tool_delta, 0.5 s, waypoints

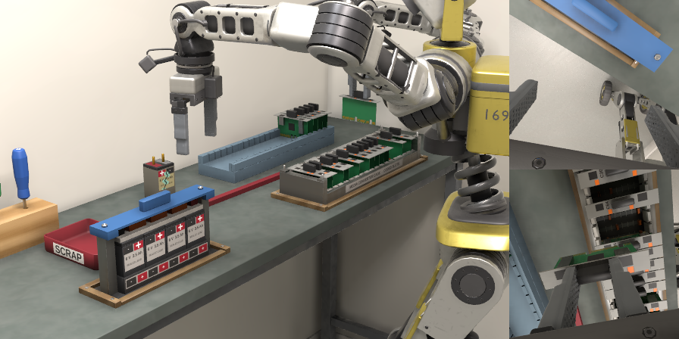R 261 496 2091, 2 100 5, 78 1 -63, 31. L -106 423 1441, 0 100 0, 35 0 94, 110. Base. Camera 687, 0 32 95, 100 1 0

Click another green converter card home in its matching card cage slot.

R503554525499501500471 L500500500
